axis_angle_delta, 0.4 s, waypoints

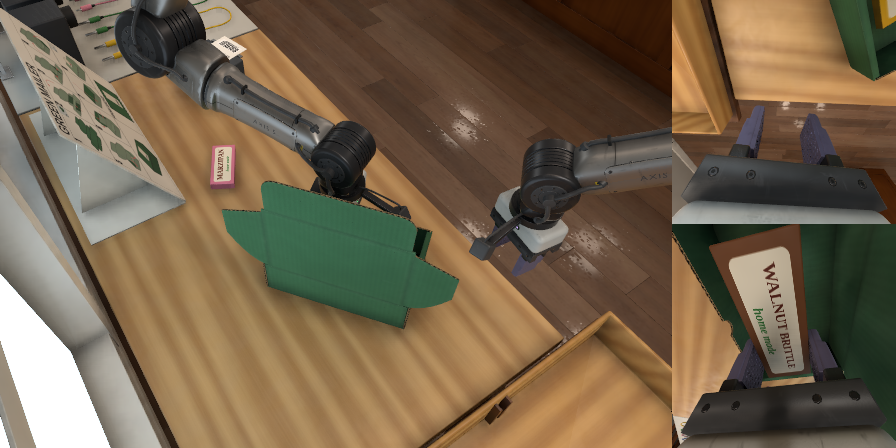R 91 17 116, 0 0 -100, 96 28 0, 54. L 3 280 162, 0 0 -100, -48 -88 -1, 46. Base. Camera 551 313 858, -50 -33 -80, -57 82 2

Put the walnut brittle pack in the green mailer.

right position: 0.1 0.0 -3.5; rotation: 0.85 -0.24 0.48 0.2; gripper: 4.8
left position: 0.0 0.0 0.0
base: 0.0 0.0 0.0
